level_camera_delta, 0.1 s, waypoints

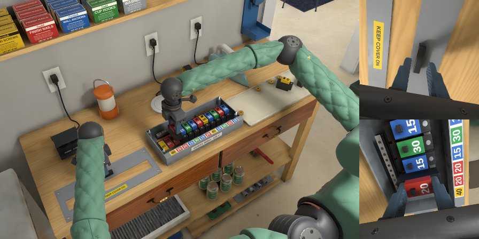R -53 968 892, 0 100 0, 54 0 -84, 41. L -330 1013 720, 0 100 0, -53 0 85, 28. Base. Camera 1066, -2 72 70, 100 3 0

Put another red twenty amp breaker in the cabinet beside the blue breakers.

R501519500500500500491 L500500500500500500500 B500500500
